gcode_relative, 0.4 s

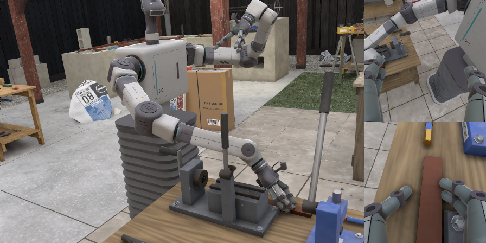R 774 -284 21, 68 -2 -73, 12 -98 15, 47, tips 0 -32 146, 12 31 147, -12 33 147. L 379 58 515, -31 -72 -62, -92 40 -1, 126, tips 0 75 145, 12 -74 147, -12 -74 147. Camera 1112 -1353 704, -55 77 -31, 83 56 -9

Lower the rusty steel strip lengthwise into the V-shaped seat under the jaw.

T1 G91 G1 X-1.2 Y23.1 Z0.1 A0.0 B0.0 C0.0 S45.8
T1 M100 (middle) 0.0 -1.2 0.3
T2 G91 G1 X0.0 Y0.1 Z0.0
